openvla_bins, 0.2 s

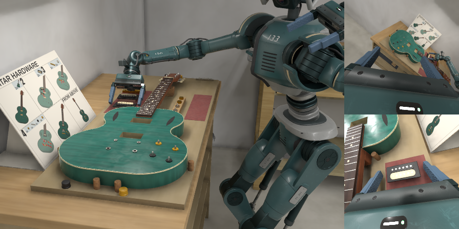R -190 -51 1557, -15 88 -44, -98 -7 17, 110. L 337 -202 999, -89 45 9, -22 -60 77, 110. Base. Camera 616, 1 -92 -39

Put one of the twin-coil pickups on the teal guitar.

128 129 128 128 128 128 162 128 128 128 128 128 128 255 128 128 128
